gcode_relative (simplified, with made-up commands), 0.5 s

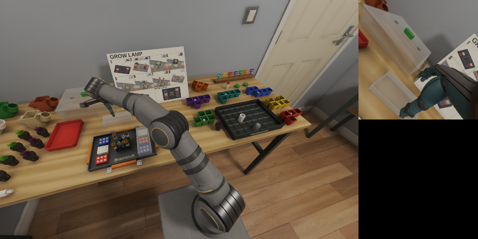R 580 332 87, 0 0 -100, 100 7 0, 75, tips 12 -4 105, 18 83 105, 3 83 105. Base. Camera 16 138 549, 65 -18 -74, -26 -96 0

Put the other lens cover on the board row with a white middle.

G91 G1 X-0.7 Y0.9 Z-48.2 A0.0 B0.0 C0.0 S74.9
